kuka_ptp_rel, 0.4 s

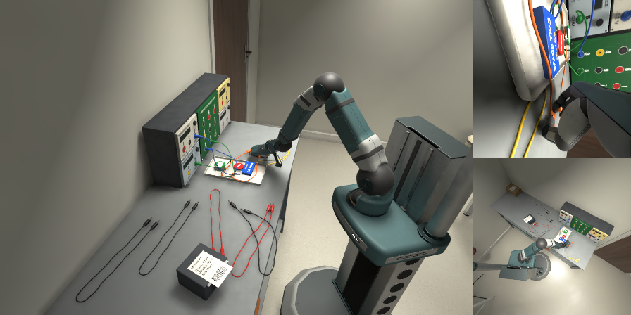R joints 65 39 118 -30 -54, 289 -534 1, -27 -59 -76, 91 -41 0, 1, tips 17 34 106, 18 58 108, 7 44 67. Torso joints 620. Base. Camera 666 625 857, -18 -79 -58, -98 22 0

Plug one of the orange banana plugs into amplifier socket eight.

PTP_REL {A1 -0.07, A2 -4.53, A3 1.03, A4 3.46, A5 0.04}
GRIP(0.0)
SET_thumb({thumb_x -0.2, thumb_y -1.1, thumb_z 0.9})
SET_index({index_x -0.4, index_y 1.3, index_z 0.4})
SET_middle({middle_x 0.0, middle_y 1.1, middle_z -2.3})
